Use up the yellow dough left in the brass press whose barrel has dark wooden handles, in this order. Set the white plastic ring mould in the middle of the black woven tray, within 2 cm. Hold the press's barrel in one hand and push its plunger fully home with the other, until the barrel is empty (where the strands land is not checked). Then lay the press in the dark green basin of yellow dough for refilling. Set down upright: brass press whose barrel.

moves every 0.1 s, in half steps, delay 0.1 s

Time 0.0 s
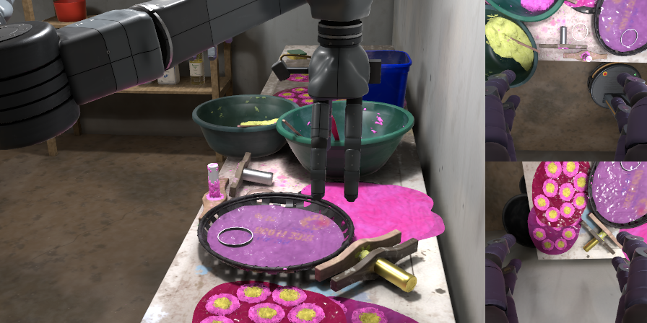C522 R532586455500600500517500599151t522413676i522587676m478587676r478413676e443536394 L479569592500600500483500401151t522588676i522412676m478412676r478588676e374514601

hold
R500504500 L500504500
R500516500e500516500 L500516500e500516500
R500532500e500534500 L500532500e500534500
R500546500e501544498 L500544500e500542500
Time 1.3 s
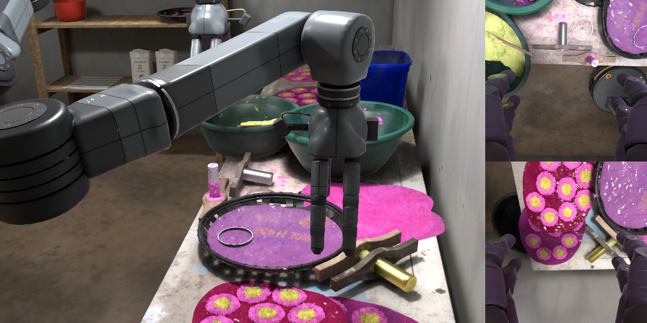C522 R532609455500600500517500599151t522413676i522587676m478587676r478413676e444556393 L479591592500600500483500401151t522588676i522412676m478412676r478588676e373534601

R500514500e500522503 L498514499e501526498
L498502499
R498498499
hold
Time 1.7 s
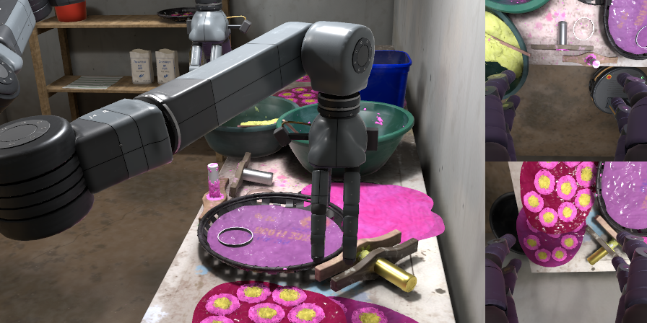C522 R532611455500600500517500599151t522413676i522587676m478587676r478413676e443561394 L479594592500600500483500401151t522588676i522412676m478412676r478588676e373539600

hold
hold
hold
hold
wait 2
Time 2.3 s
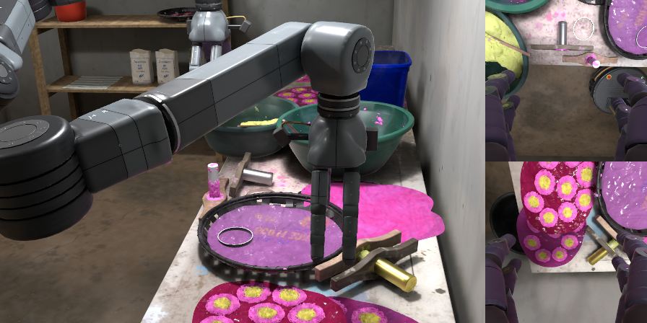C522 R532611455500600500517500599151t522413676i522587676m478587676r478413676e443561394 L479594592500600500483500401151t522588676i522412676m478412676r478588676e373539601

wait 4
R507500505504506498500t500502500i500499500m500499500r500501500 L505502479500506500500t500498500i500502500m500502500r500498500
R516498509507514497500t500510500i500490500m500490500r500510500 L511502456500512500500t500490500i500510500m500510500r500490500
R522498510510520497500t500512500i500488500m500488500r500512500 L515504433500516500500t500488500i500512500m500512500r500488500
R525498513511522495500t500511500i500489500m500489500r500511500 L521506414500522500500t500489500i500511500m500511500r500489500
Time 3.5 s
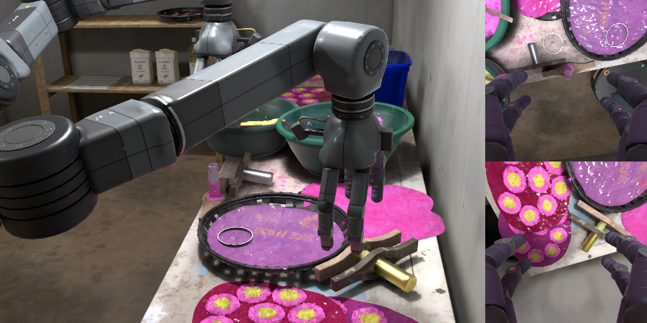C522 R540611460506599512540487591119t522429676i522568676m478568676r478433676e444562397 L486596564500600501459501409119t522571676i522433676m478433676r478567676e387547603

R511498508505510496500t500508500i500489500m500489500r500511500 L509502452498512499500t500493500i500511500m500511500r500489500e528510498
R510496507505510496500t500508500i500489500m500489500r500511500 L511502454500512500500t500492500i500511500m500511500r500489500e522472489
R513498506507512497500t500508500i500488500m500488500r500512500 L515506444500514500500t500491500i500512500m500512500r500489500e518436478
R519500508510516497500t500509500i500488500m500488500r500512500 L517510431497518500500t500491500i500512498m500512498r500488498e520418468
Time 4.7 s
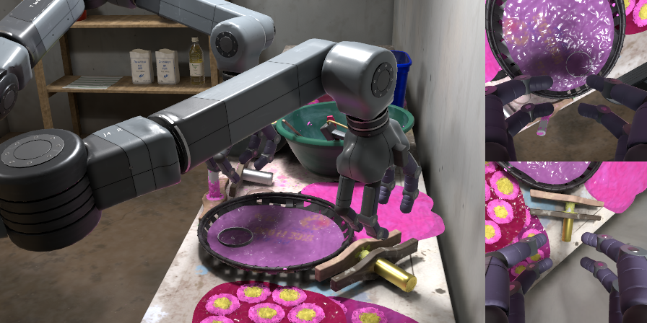C522 R553616468522594526569466564050t522463676i522532676m478532676r478468676e444567398 L495623526499600501428500431042t522535661i522474656m478474656r478526656e412530588

R508548506507514497500t500504500i500499500m500499500r500501500 L503588485497508498500t500493497i500505500m500505500r500495500
R504540505505510496500 L502568490500506497500t500494499
R502532501504506498500t500500501i500505501m500505501r500495501 L502548494500504497500t500495500r500497500
R503512500t500502500i500503500m500503500r500497500 L502522497t500493500
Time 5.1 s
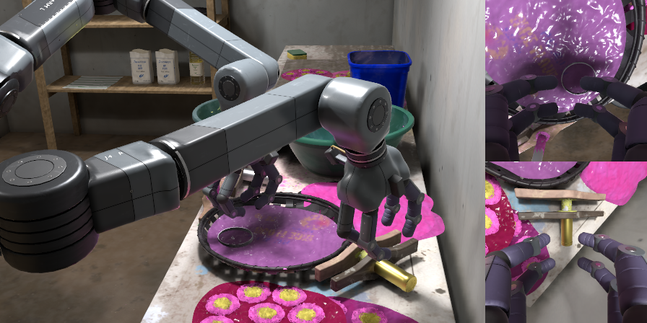C522 R555626469527592528574462555043t522467676i522529676m478529676r478471676e444571395 L495641522499600501424500435027t522526656i522480656m478480656r478521656e420532584

R500502500501502498500 Lt500495498i500506497m500506497r500494497
R499498502 Lt500497500i500500501m500500501r500499500
R498500499500500500500 L500498500500500500500t500497499i500505498m500505498r500494498
L500502500t500499501i500497501m500497501r500502501
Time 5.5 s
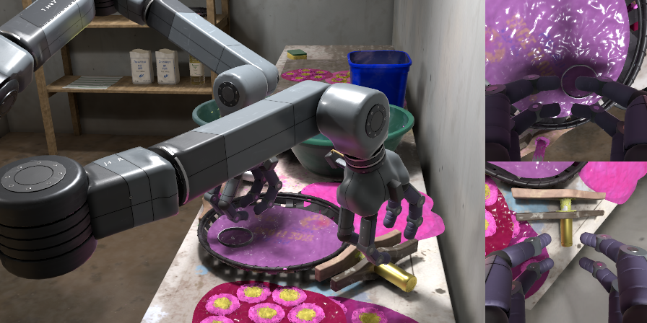C522 R555627469527592529575461554043t522469676i522531675m478531675r478469675e444573394 L495642522500600500424500435018t522520655i522483655m478483655r478517655e421533584

L500516503
R500498500 L498532503
L498536503r500502501
L499534502
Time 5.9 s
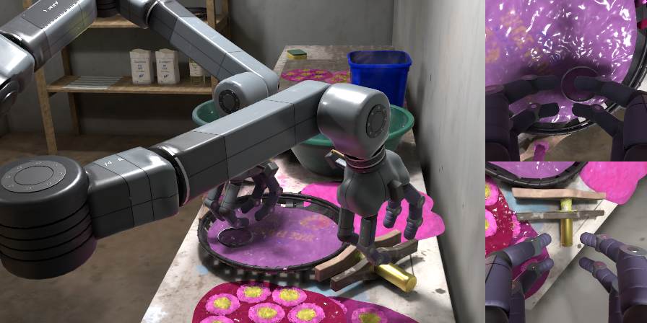C522 R555627469527592529575461554043t522469676i522531675m478531675r478469675e444573394 L495647523500600500424500435019t522519656i522481655m478481655r478519655e422534584

L500526500
R500500500 L500520500
L500516500
L498516499
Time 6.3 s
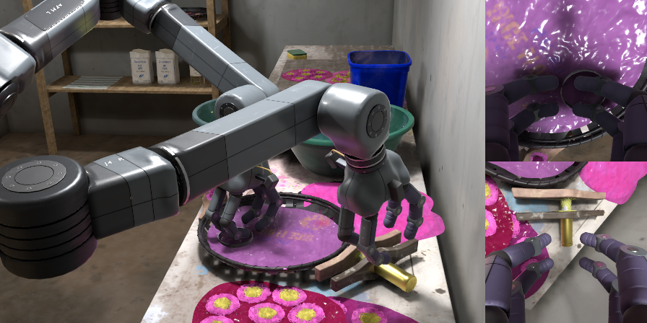C522 R555627469527592529575461554043t522469676i522531675m478531675r478469675e444573394 L496653523500600500424500435019t522519656i522480655m478480655r478519656e425535583

L498510499
L500502500
hold
hold
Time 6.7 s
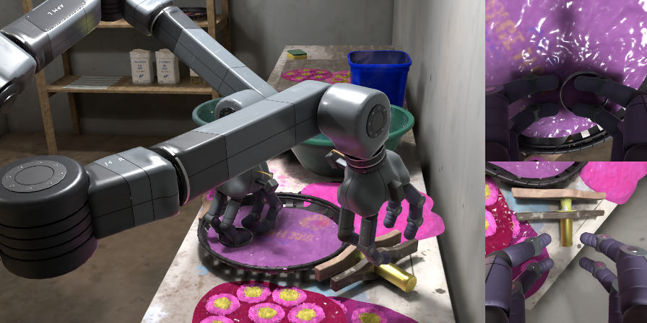C522 R555627469527592529575461554043t522469676i522531675m478531675r478469675e444573394 L495655523500600500424500435019t522519656i522480655m478480655r478519656e426536583

Lt500495500i500504500m500504500r500495500
hold
Lt500495500i500504500m500504500r500495500
Lt500497500i500504500m500504500r500495500
Lt500497500i500504500m500504500r500495500
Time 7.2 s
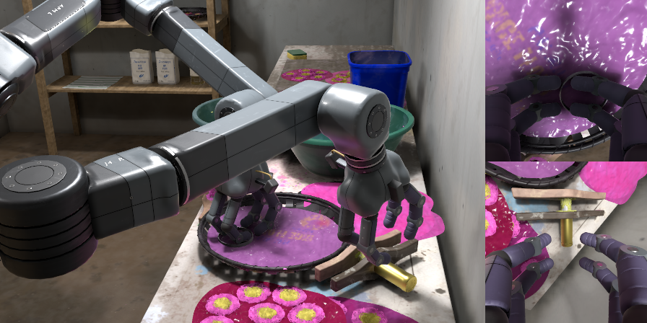C522 R555627469527592529575461554043t522469676i522531675m478531675r478469675e444573394 L495655523500600500424500435012t522515656i522483655m478483655r478515656e425536583

Lt500497500i500504500m500504500r500495500
Lt500497500i500504500m500500501r500495500
Lt500501500i500499500r500494499
Lt500500499i500502499m500502499r500498498
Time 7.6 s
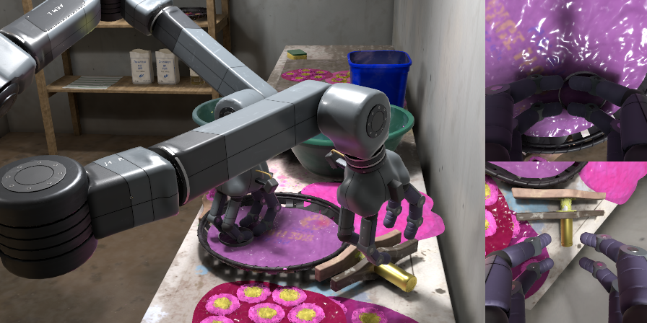C522 R555627469527592529575461554043t522469676i522531675m478531675r478469675e444573394 L495654523500600500424500435006t522512657i522486657m478485657r478511657e425536583

Lt500498498i500505497m500506497r500497497
Lt500495497i500508496m500509495r500495496
Lm500509495r500494496
Lt500495497r500493496
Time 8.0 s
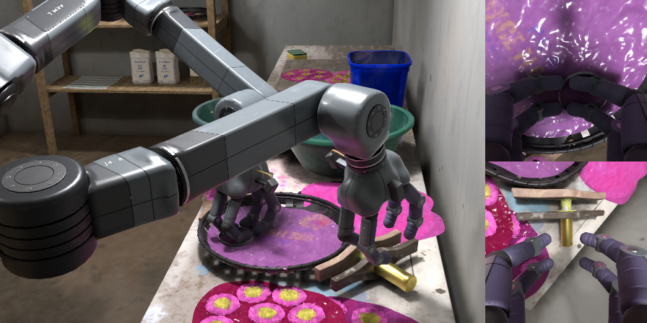C522 R555627469527592529575461554043t522469676i522531675m478531675r478469675e444573394 L495655523500600500424500435006t522513656i522487656m478486656r478511656e425536583

hold
hold
L500488500
L500474500
L503468500
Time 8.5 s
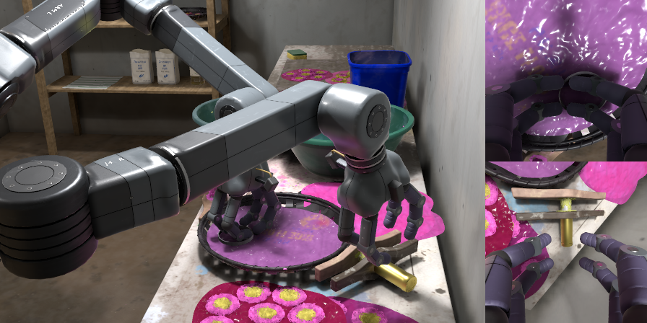C522 R555627469527592529575461554043t522469676i522531675m478531675r478469675e444573394 L495653523500600500424500435006t522513656i522487656m478486656r478511656e425535583

L507470500
L527480500
L544490499
L555498502
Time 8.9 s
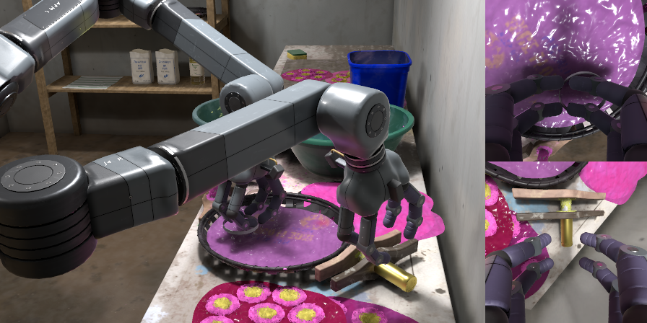C522 R555627469527592529575461554043t522469676i522531675m478531675r478469675e444573394 L500647523500600500424500435006t522513656i522487656m478486656r478511656e424534583

L558500501
L554502499
L548504502
L532510500
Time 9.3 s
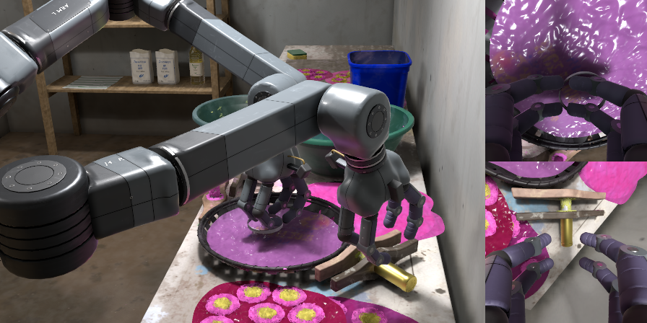C522 R555627469527592529575461554043t522469676i522531675m478531675r478469675e444573394 L512648523499600500424500435006t522513656i522487656m478486656r478511656e432534576

L514516500
L504518501
L500520500
L500522500
